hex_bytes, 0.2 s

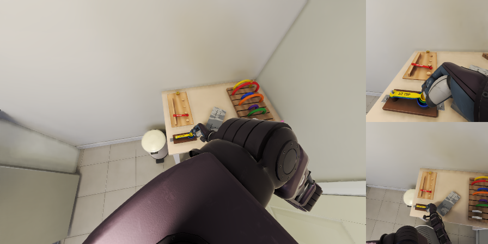R 50 641 280, -67 74 4, 4 -2 100, 0, tips 20 39 69, 14 44 106, 5 36 65, -8 34 57, -20 33 52. Base. Head -40 62. Camera 704, 0 88 47, 100 0 0

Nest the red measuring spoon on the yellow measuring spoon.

80989A80E8117CD7E8FFF8008008008027E07FB800800800800800800800800800800800800800800
